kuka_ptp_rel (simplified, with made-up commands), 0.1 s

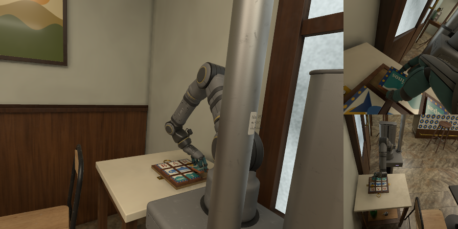R joints 21 39 14 103 144 -78 13, 369 -163 49, 5 -38 -92, -99 -12 0, 34, tips 13 7 104, 13 70 105, 6 37 53. Torso joints 533. Base. Camera -251 393 405, 84 -52 -15, -52 -85 8

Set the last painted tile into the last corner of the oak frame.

PTP_REL {A1 0.44, A2 0.95, A3 -0.30, A4 -1.18, A5 0.38, A6 -0.34, A7 -0.12}
GRIP(18.5)
